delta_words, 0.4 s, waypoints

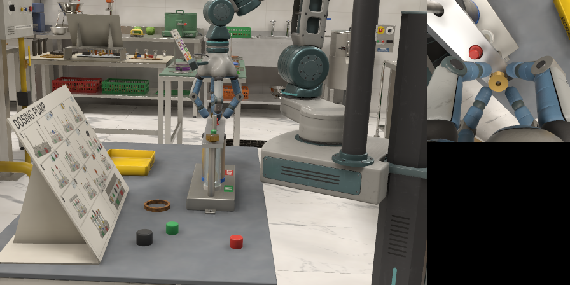R 13 282 1498, 0 100 0, -9 0 100, 37, tips 0 -28 157, 28 0 157, 0 28 157, -29 0 158. Base. Camera 463, 1 24 97, 100 -3 0

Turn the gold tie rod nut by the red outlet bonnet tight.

R right 0 ccw 52 open 1t500500500i500500500m500500500r500500500 B500500500
